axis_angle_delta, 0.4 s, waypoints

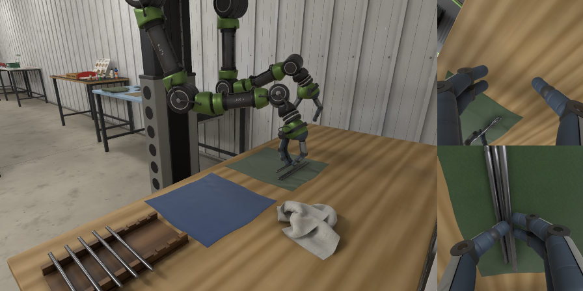R 549 19 893, 0 -1 -100, -100 0 0, 3, tips 0 -9 145, 12 10 146, -12 10 146. L 450 298 983, 0 0 -100, 82 57 0, 60, tips 0 39 146, 12 -38 147, -12 -38 147. Base. Camera 980 -808 1279, -65 68 -34, 73 69 -1

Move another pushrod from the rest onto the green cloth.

right position: 0.0 0.0 -0.8; rotation: 0.77 -0.63 0.11 0.1; gripper: 0.0; thumb: 0.0 1.1 -0.5; index: 0.0 -1.1 -0.5; middle: 0.0 -1.1 -0.5
left position: 0.0 0.0 0.0; rotation: 1.00 0.01 -0.02 0.1; thumb: 0.0 0.0 0.0; index: 0.0 0.0 0.0; middle: 0.0 0.0 0.0
base: 0.0 0.0 0.0
